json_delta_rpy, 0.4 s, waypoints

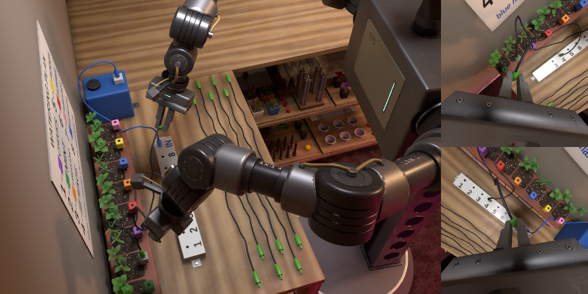R 655 -76 246, 33 19 -92, 83 -52 20, 11. L 694 257 290, 36 -11 -92, -70 -69 -19, 11. Camera 631 745 1196, -10 -60 -79, -99 17 -1

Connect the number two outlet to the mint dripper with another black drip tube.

{"right": {"position": {"x": -5.6, "y": 136.4, "z": -60.3}, "rotation": {"roll": 19.8, "pitch": -6.5, "yaw": -10.9}, "grip": 0.00}, "left": {"position": {"x": 29.1, "y": 34.3, "z": -30.7}, "rotation": {"roll": -18.6, "pitch": -10.7, "yaw": 12.4}, "grip": 0.00}}
